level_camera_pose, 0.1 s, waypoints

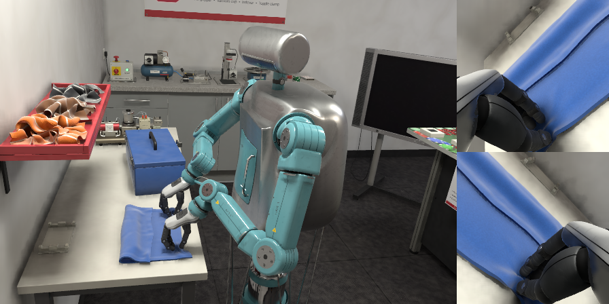R -157 751 1247, -2 100 0, -98 -2 -19, 6, tips 15 35 125, 21 55 126, 4 56 126. L -118 751 1055, -2 100 0, 98 2 19, 12, tips 15 -31 125, 21 -57 126, 4 -58 125. Base. Camera 768, 2 37 93, 100 -6 0
R461688562498600500402498481006t500500500i500500500m500500500 L471688514498600500598502519012t500500500i500500500m500500500 B500500500

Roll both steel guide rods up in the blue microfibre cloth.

R461688562498600500402498481000t501507499i500492498m500493499 L470688514499600499598502519001t500493499i500509499m500506500 B501500500
